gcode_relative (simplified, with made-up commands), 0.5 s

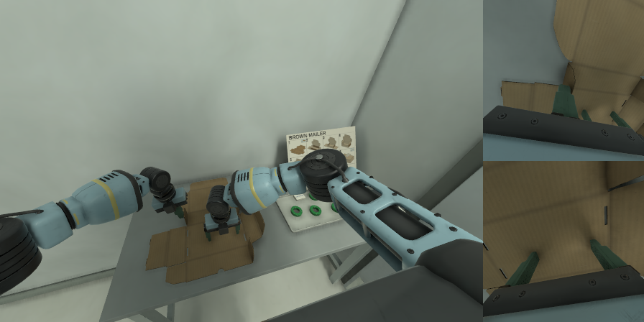R 469 -37 15, 1 0 -100, 0 -100 0, 100. L 567 117 62, 0 -17 -99, 0 -99 17, 0. Base. Head -15 37. Camera 132 -22 627, 77 -20 -61, -25 -97 0

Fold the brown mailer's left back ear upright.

T1 G91 G1 X0.0 Y0.0 Z0.0 A0.0 B0.0 C0.0 S99.8
T2 G91 G1 X0.4 Y-43.0 Z-36.7 A-10.0 B0.2 C-0.1 S0.3
